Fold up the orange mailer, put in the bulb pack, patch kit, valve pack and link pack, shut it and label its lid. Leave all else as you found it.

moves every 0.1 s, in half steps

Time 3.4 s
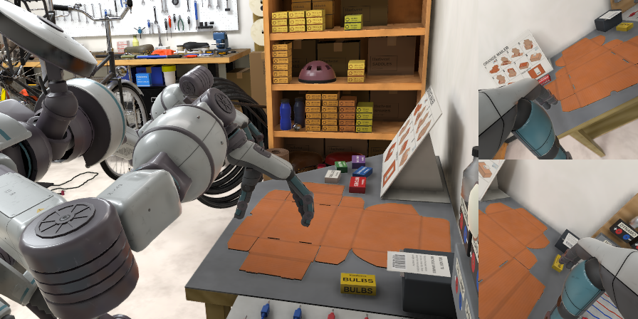C519 R510612479500600500598500479119t521486652i530630654m506630655e447573376 L490616605500600500402500521119t521513652i530370654m506370654e396629674

hold
B500501500
B500504499
B499508498
B499512497
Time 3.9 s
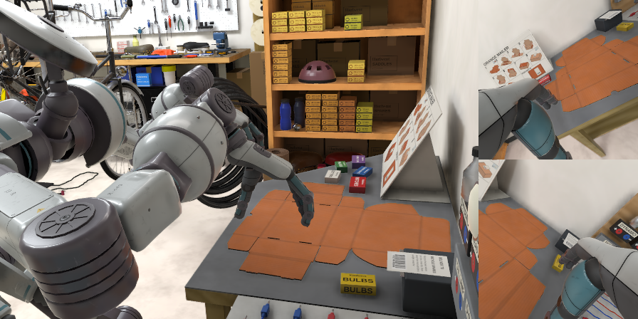C519 R511612480500600500598500478119t521486652i530630654m506630655e447573377 L490616606500600500402500522119t521513652i530370654m506370654e396629675

B499515496
B499519495
B498523494
B498527494
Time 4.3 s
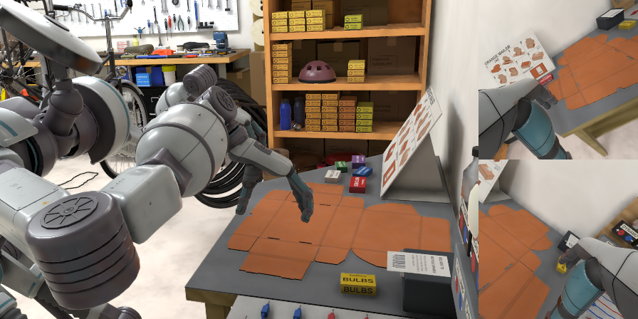C519 R511612485500600500597500477119t521486652i530630654m506630655e446573383 L492616612500600500403500523119t521513652i530370654m506370654e399629682

B498529493
B498532492
B498534491
B498537491
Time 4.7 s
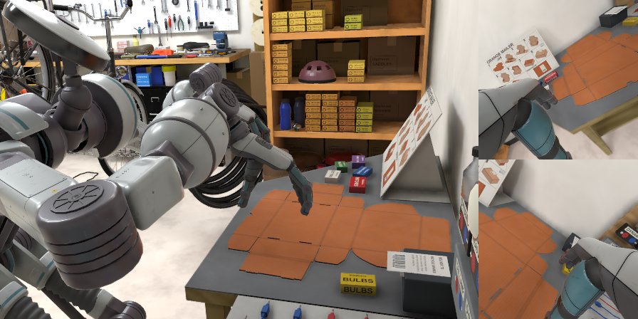C519 R512612494500600500597500475119t521486652i530630654m506630655e445573394 L496616621500600500403500525119t521513652i530370654m506370654e405629693

B497538491
B497540490
B497541490
B498542489
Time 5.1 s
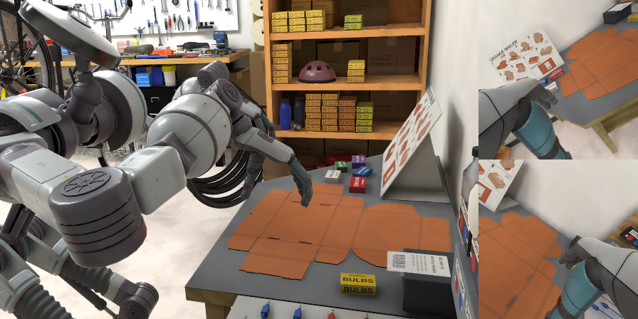C519 R514612506500600500596500472119t521486652i530630654m506630655e444573407 L501616633500600500404500528119t521514652i530370654m506370654e412629707

B497542490
B497542490
B497541490
B498540490
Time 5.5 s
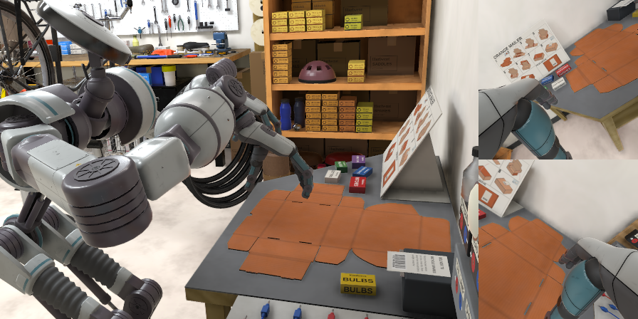C519 R516612518500600500595500469119t521486652i530630654m506630655e444573421 L507616646500600500405500530119t521514652i530370654m506370654e420629722

B498539490
B498538490
B497536491
B497533492
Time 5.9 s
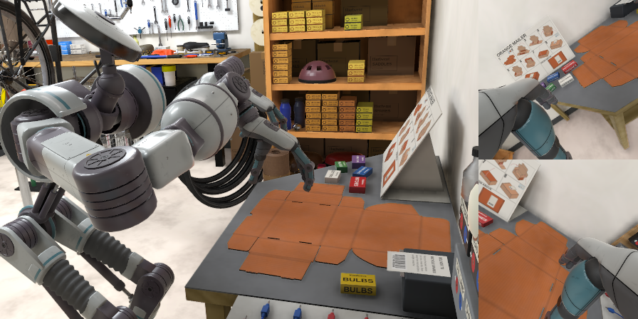C519 R518612527500600500594500467119t521486652i530630654m506630655e444573434 L512616655500600500405500533119t521513652i530370654m506370654e428629736

B498530493
B499528493
B499525494
B498521495
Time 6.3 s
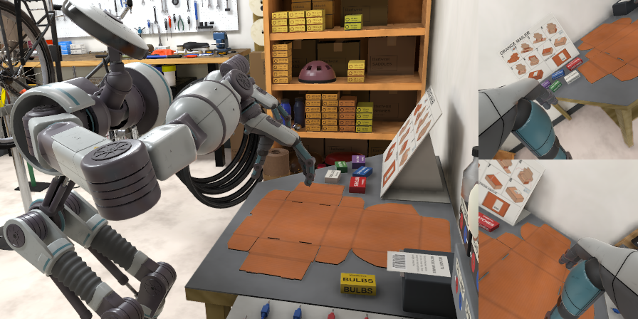C519 R520612536500600500594500465119t521486652i530630654m506630655e444573444 L517616664500600500406500534119t521513652i530370654m506370654e434629745

B498517496
B499513496
B500510497
B500506498
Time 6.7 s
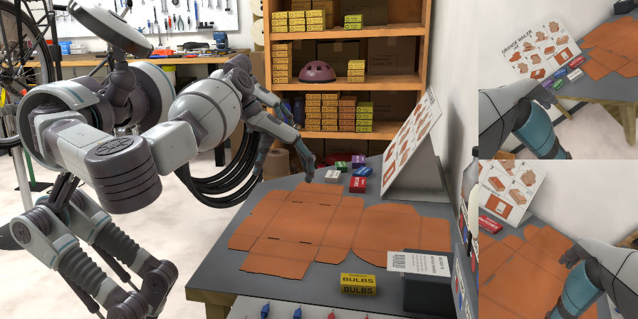C519 R521612541500600500593500464119t521486652i530630654m506630655e444573448 L520616669500600499407500536119t521514652i530370654m506370654e437629750

hold
hold
hold
hold
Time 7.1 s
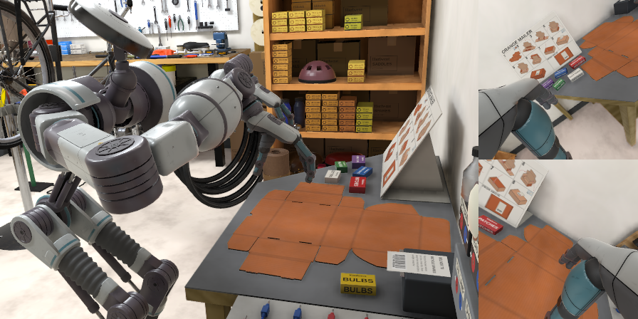C519 R521612541500600500593500464119t521486652i530630654m506630655e444573449 L520616669500600500407500536119t521514652i530370654m506370654e437629751

hold
hold
R500494500e502512502 L500494500
R498482500e505526507 L500484500e500486500
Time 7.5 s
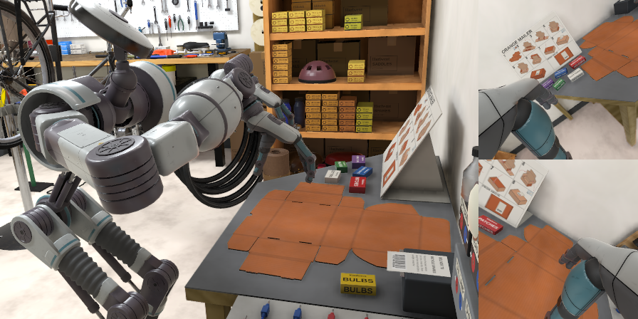C519 R521611541500600500593500464119t521486652i530630654m506630655e444574449 L520616669500600499407500536119t521513652i530370654m506370654e438629751

R500468500e505530511 L500470500e502474500
R500458500e505520513 L500458500e502464500
R500448500e504506515 L500446500e504452502
R500440500e506498517 L498440500e508446503
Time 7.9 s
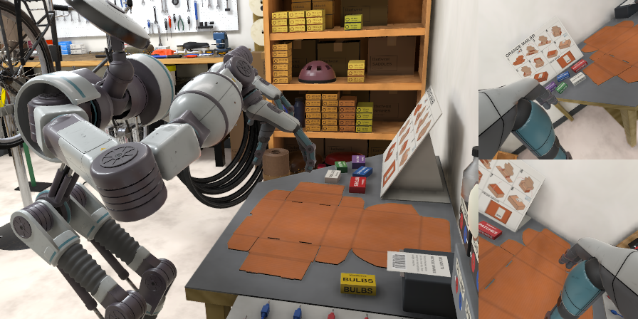C519 R521604541500600500593500464119t521486652i530630654m506630655e445578451 L520609669500600499407500536119t521513652i530370654m506370654e439621751

R500442500e504492517 L498442500500500498500e506448503
R500446502e504486515 L500446500e504450502
R500452500e501484512 L500452500e504454502
R500456500498500498500e499482510 L500456500e504456500
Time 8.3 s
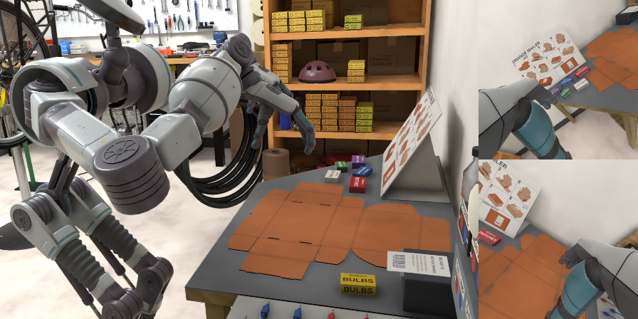C519 R521593541500600500593500464119t521486652i530630654m506630655e445575454 L520598669501600499407501536119t521513652i530370654m506370654e440611752

R500458500e499482510 L500458500e502458500
R500456500e501480512 L500456500e502458500
R500458500e499478512 L500458500e502460500
R500460500e499478512 L500460500e500460500
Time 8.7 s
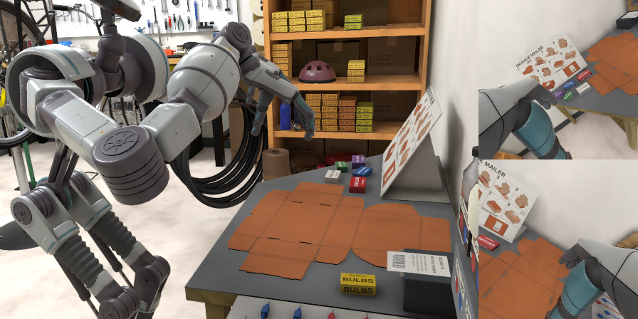C519 R521583541501600500593499464119t521486652i530630654m506630655e445571457 L520588669501600499407501536119t521513652i530370654m506370654e440603752

R500458500e499480512 L500456500e500458500
R500454500e498480514 L500454500e502456500
R500456500e498482516 L500456500e502456500
R500462500e498488518 L500460500e498460500
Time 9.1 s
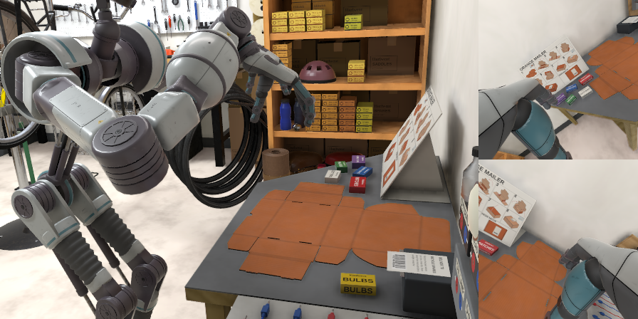C519 R521574541501600500593499464119t521486652i530630654m506630655e445567459 L520579669501600499407501536119t521513652i530370654m506370654e440594752

R500470500e494492519 L500466500e494462497
R500480500502500502500e490500519 L500478500500500502500e490470497
R500494500e494516517
R500504500e500520514 L500500500
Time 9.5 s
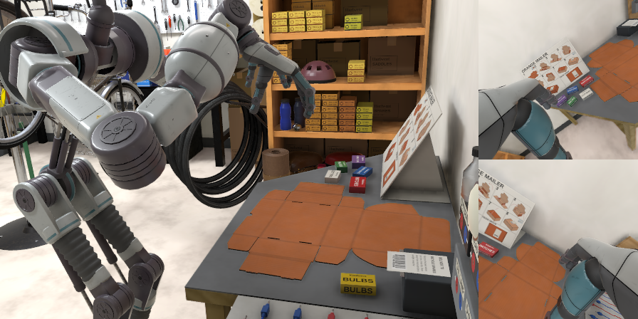C519 R521569541500600501593500464119t521486652i530630654m506630655e443567463 L520574669500600499407500536119t521513652i530370654m506370654e439588751

hold
hold
L500498500
hold
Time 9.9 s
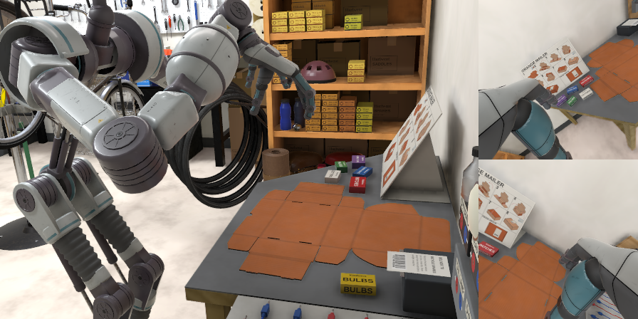C519 R521570541500600500593501464119t521486652i530630654m506630655e444569464 L520574669500600499407500536119t521514652i530370654m506370654e439588751

E494502
E474510
E443521
E414531
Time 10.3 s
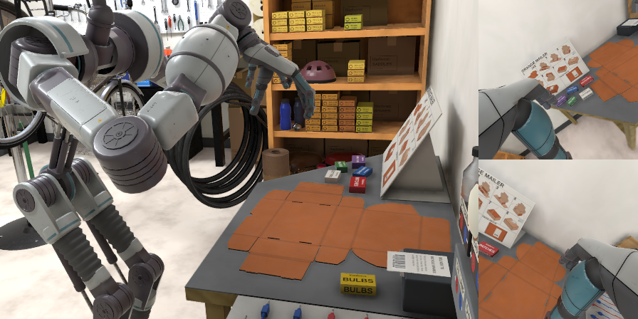C519 R521570541500600500593500464119t521486652i530630654m506630655e444569464 L520575669500600499407500536119t521513652i530370654m506370654e439588751

E400536
E410533
E439522
hold
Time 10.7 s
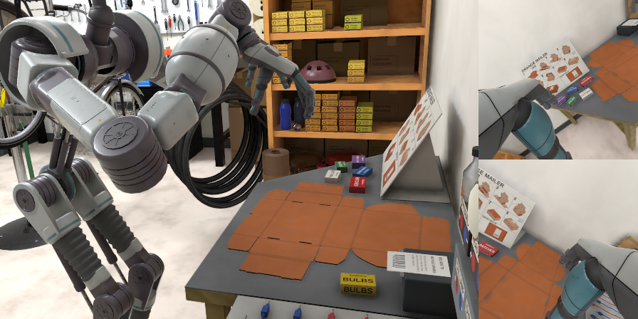C519 R521570541500600500593500464119t521486652i530630654m506630655e444569464 L520574669500600499407500536119t521513652i530370654m506370654e439588751

hold
hold
hold
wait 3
Li499500500m500508500
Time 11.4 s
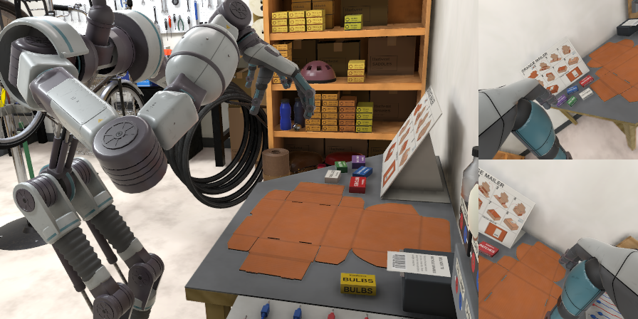C519 R521570541500600500593500464119t521486652i530630654m506630655e444569464 L520574669500600499407500536119t521514652i530370654m506370654e439588751

Li496500500m500532494
Li493500499m501562471
Li493500499m502564445
hold
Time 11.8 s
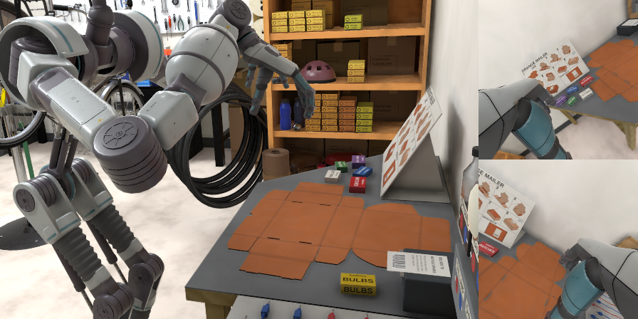C519 R521570541500600500593500464119t521486652i530630654m506630655e444569464 L520574669500600499407500536092t521514652i523371653m507432626e439588751

hold
Lm501503491
Lm501501493
hold
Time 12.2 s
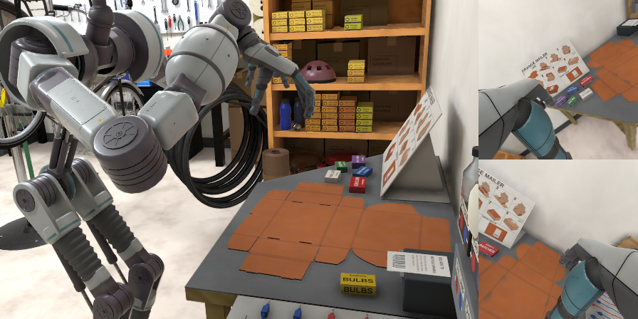C519 R521570541500600500593500464119t521486652i530630654m506630655e444569464 L520574669500600499407500536085t521514652i522371653m508446597e439588751

hold
hold
hold
Ri498500500m500490500
Ri496500500m500463493
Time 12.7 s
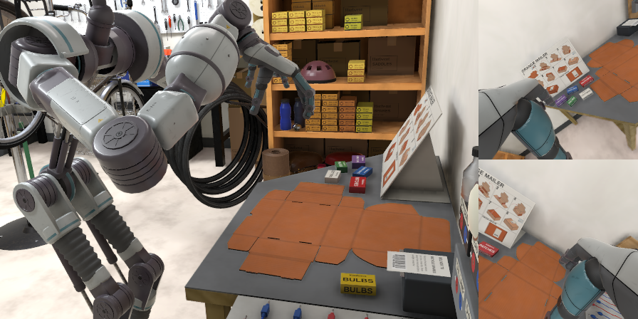C519 R521570541500600500593500464119t521486652i529630654m506624654e444569464 L520574669500600499407500536085t521514652i522371653m509446593e439588751

Ri493500499m501435468
Ri494500499m502439450
Rm504463448
hold
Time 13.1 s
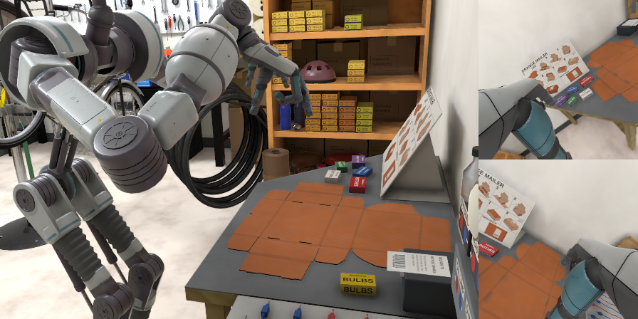C519 R521570541500600500593500464086t521486652i522629653m508555601e444569464 L520574669500600499407500536085t521514652i522371653m509446593e439588751

Ri499500500
Rm500500496
hold
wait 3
L502502499500502500500
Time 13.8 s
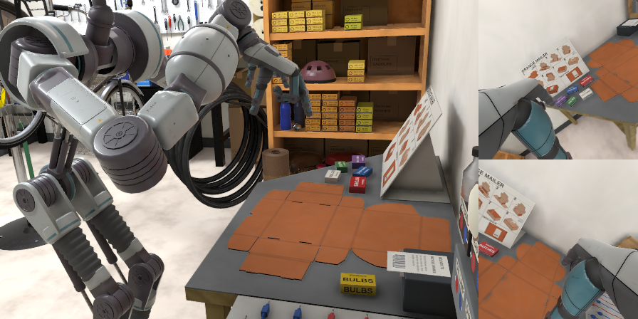C519 R521570541500600500593500464086t521486652i522629653m509555593e444569464 L520574669500600499407500536085t521514652i522371653m509446593e439588751

L504504494501506502500
L506508489499510503500e510502494
L509512484500514504500e516508491
L509516479500518504500e517510489
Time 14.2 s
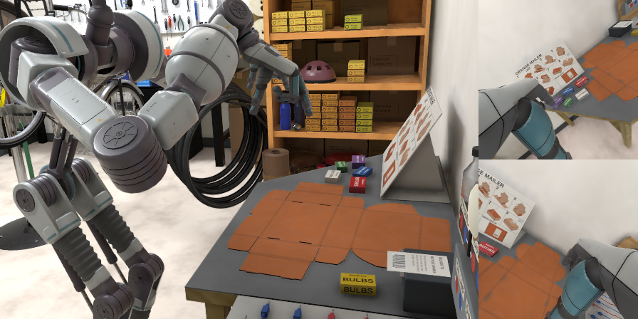C519 R521570541500600500593500464086t521486652i522629653m509555593e444569464 L521576667498600500410498543085t521514652i522371653m509446593e441588750

L511520474500522504500e521508487
L515522468498526505500e525508486
L517526463497530508500e529508486
L518526458496534506500e532508483
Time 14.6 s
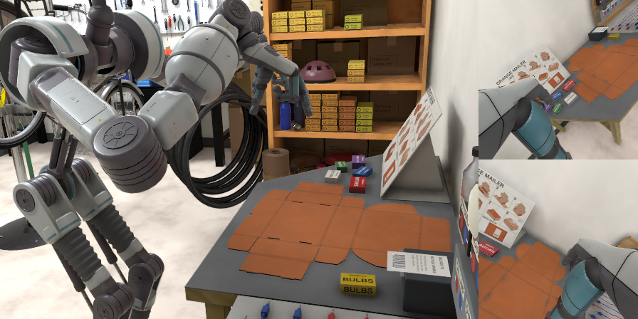C519 R521570541500600500593500464086t521486652i522629653m509555593e444569464 L524581660493600500420495559085t521514652i522371653m509446593e446589748

L519530456496538506500e535510480
L519532451495540504500e536510477
L520532449493542505500e540508475
L521532444493542503500e542506475
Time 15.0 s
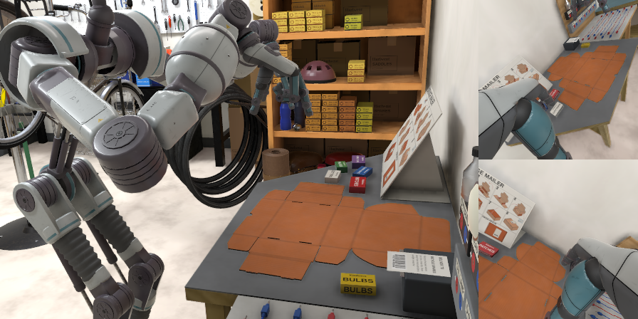C519 R521570541500600500593500464086t521486652i522629653m509555593e444569464 L527587651490600499437494577085t521514652i522371653m509446593e453590744

L522534442491542504500e543504474
L521534440490544502500e543502474
L521534440489544500500e543500474
L522534442488542498500e543498474
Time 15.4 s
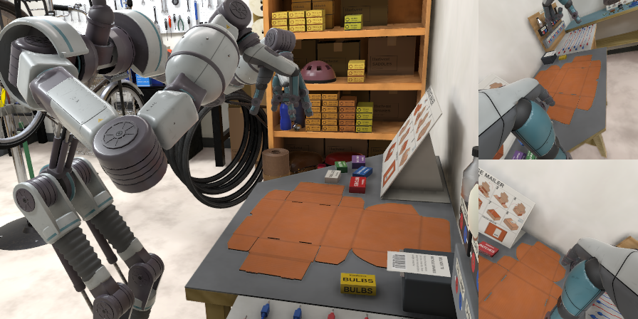C519 R521570541500600500593500464086t521486652i522629653m509555593e444569464 L532594638488599497467499594085t521514652i522371653m509446593e463590739

L522534442487540499500e543496474
L523532444487540499500e544492476
L523532444486538497500e542488477
L522532448488534496500e540486477
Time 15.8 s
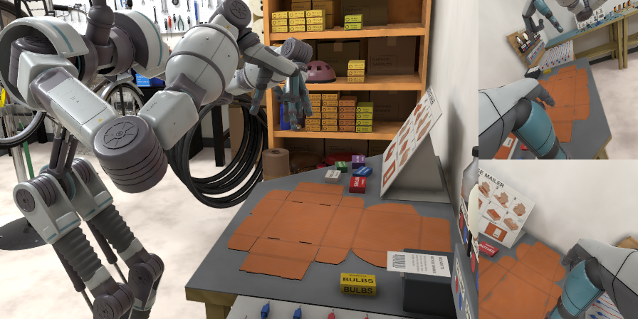C519 R521570541500600500593500464086t521486652i522629653m509555593e444569464 L536601626488599492494508600085t521514652i522371653m509446593e472588734

L521532451487530494500e537486479
L522530457487528494500e536484481
L521528461487526494500e534482482
L521526466489524494500e532482483
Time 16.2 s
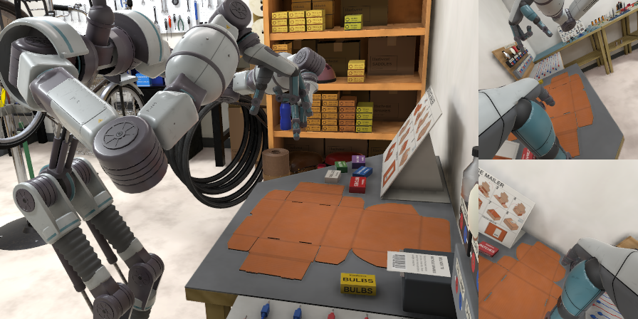C519 R521570541500600500593500464086t521486652i522629653m509555593e444569464 L541607617489598486514515598085t521514652i522371653m509446593e480585729

L520524468490520496500e528482484
L519524473491516495500e525482486
L519520477491514495500e522482489
L517520483493512494500e520484490
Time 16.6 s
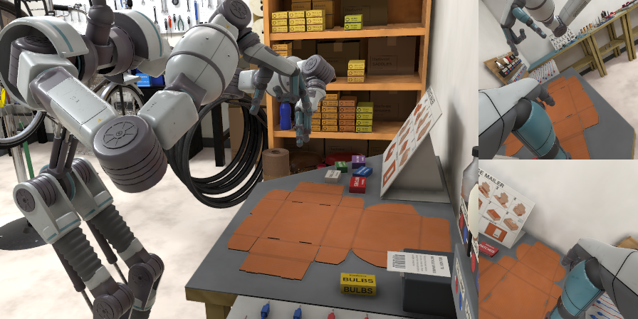C519 R521570541500600500593500464086t521486652i522629653m509555593e444569464 L545612611491598481526520594085t521514652i522371653m509446593e485582726

L514516486494510496500e516486491
L513512488496508495500e512488493
L510508492497506497500e511490496
L507508495497504497500e507494497
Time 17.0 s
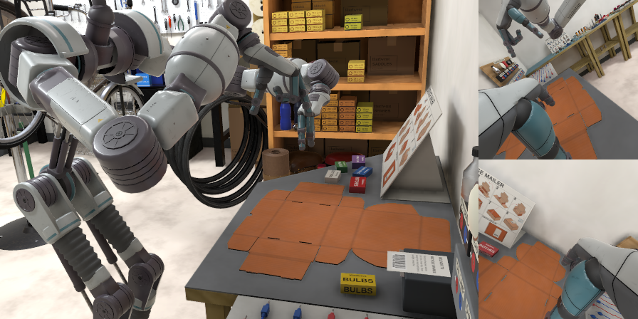C519 R521570541500600500593500464086t521486652i522629653m509555593e444569464 L547614609492598480531522593085t521514652i522371653m509446593e488579724

L506504498e504496499
hold
hold
hold
hold
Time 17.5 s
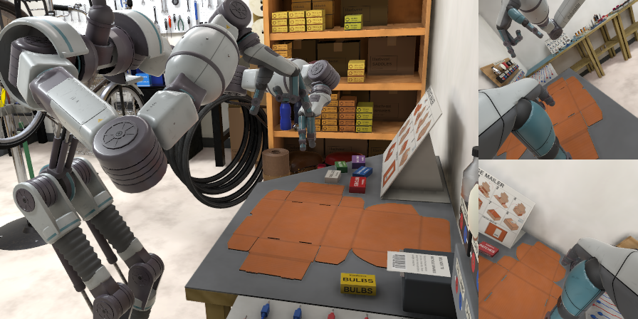C519 R521570541500600500593500464086t521486652i522629653m509555593e444569464 L548615609493597479532523592085t521514652i522371653m509446593e489579724

hold
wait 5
R502520499500488500500t500502501i500491502e482494481 L500506500t500498501i500509502
R503540501500474500500t500506501i500487502e462488465 L500510500t500494501i500513502
R500554500500468500500t500509501i500486501e453500463 L499512498t500491501i500515501
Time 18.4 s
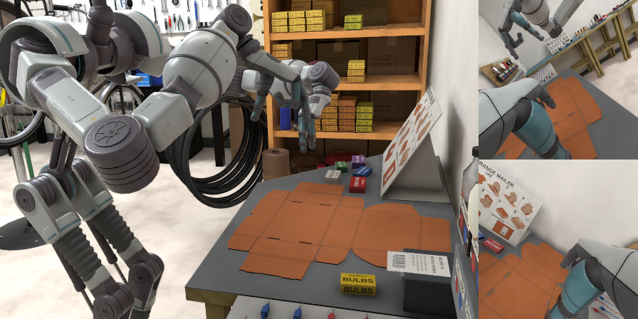C519 R522574541499600500596501472080t521488652i522621654m509555593e441568461 L548616609493597479532523592080t521512652i522379654m509446593e488579724

R499552498500466500500t500511501i500488500 L499510498t500489501i500512500
R499554498502466499500t500511501i500490500 L500514500t500489501i500510500
R502552499502466499500i500494500 L500512500i500510498
R503552501502466499500t500504498i500494500 L500512500t499496499i500511492
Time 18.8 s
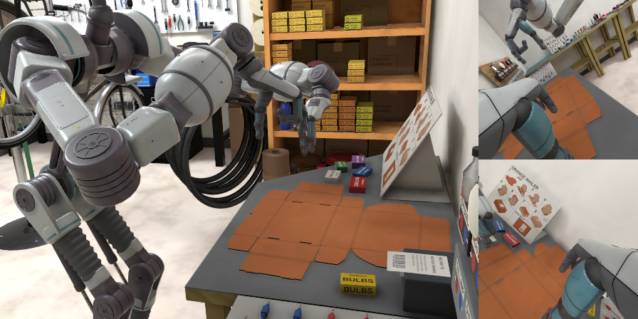C519 R522584541500600500600500495060t522501654i522608655m509555593e432571456 L548618609493597479532523592059t522499654i522394654m509446593e488580724

R502552499500466500500t500506499i500495498e464538491 L500512500t500494499i502511486
R500554500502468499500t500509500 L500514500t500491499i503509483
R500554500502468499500t500505500i500499499 L500512500t500491499i502509489
R502550499502468499500t500505500 L500512500t500491494i501503495
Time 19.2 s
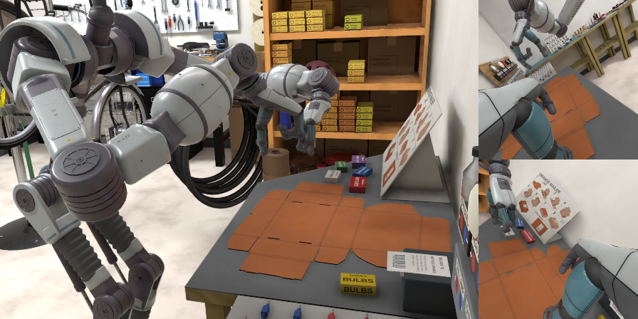C519 R522596541500600500598500521050t522509653i522603653m509555593e425578454 L548621609493597479532523592041t521489653i524409636m509446593e488581724

R502552499500466500500t500503499i500500501 L500512500t502490487i501503499
R501552502500466500500t500504500i500495500m500500499 L500514500t502489481
R501552502502466499500t500501500i499500500m500499500 L500512500t502490485
R502552499502468499500t498501500i500501500 L500512500t500497499i500503499m500500499
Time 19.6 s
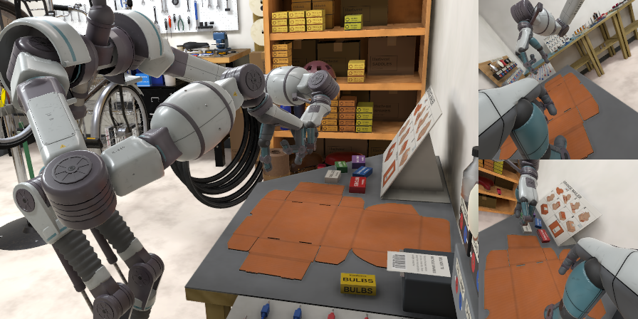C519 R522605541500600500591500540045t522513653i521600653m509555592e421581453 L547623609493597479532523592027t524476635i525411635m509446593e487582724

R500552500500468500500t498500499 L500512500t500495504i501508498m500500497
R500550500500468500500 L500512500t500500498i499500500m499500500
R501550502502468499500 L500512500t500499495m500500501
R502554499502468499500t501500500e492508501 L500514500t500500495i499496501
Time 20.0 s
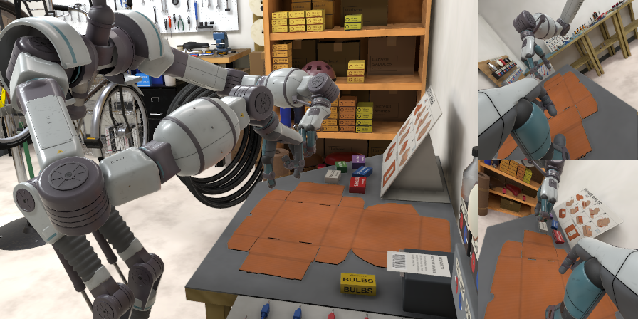C519 R522615541500600500580500560045t520513652i522603653m509554593e418584453 L547626609493597479532523592024t524474635i525413635m508446592e487583724

R502552499500466500500 L500514500t500501500i500501500
R502550499500466500500 L500512500t500499500i500499500
R501552502500466500500m500501500 L500512500i500499500
R501552502500468500500 L500512500
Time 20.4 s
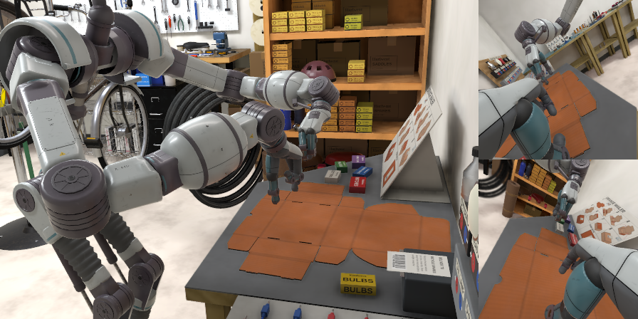C519 R522627541501600500561500579046t521513652i522603653m509554593e418586454 L548628609493597479532522592024t524473634i525411635m509446593e487584723

R501548502500470500500 L500512500
R500532500500480500500
hold
hold
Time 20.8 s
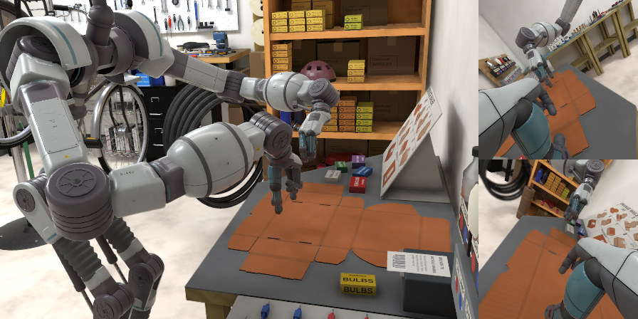C519 R522633541501600500552500586046t521513652i522603653m509555593e419588456 L548630609493597479532522592024t524473634i525411635m509446593e486585723

hold
hold
R502524506501500502500 L503542507504502499500
R504548511 L506580515507502497500e496514495
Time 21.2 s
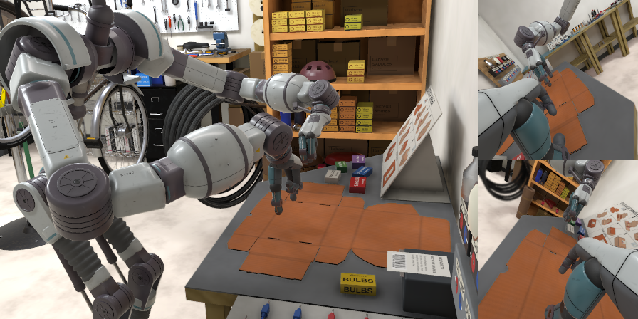C519 R522635542500600500552500585046t521513652i522603653m509555593e419589456 L548634610493598480533521592024t524473634i525411635m509446593e486585723

R504556511 L504590516
R504542505 L506562509504498499500
R501532502 L501544502
R498530501 L497534499502500499500
